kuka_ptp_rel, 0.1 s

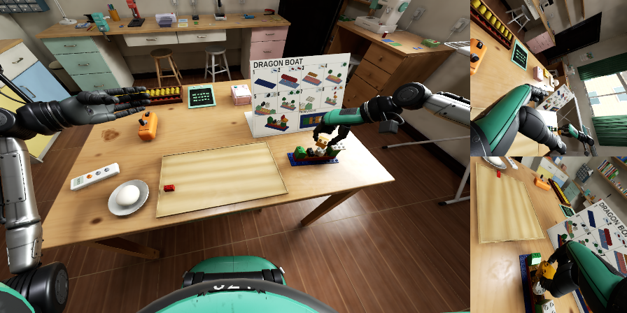R joints 78 79 -79 101 107 -52 -40, 498 -315 122, 1 -1 -100, 61 80 0, 14, tips 15 27 124, 15 67 125, 7 45 63, -10 43 56, -22 42 51. L joints 17 27 21 108 97 -76 60, 497 239 299, 0 -99 13, -93 5 37, 96, tips 15 12 123, 21 -106 124, 4 -106 125, -13 -107 122, -28 -104 102. Torso joints 229. Base. Head -2 44. Camera 142 -3 511, 61 -2 -79, -3 -100 0

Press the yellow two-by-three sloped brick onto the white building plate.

R: PTP_REL {A1 0.16, A2 1.47, A3 0.07, A4 1.34, A5 -4.05, A6 1.28, A7 7.96}
R: GRIP(0.0)
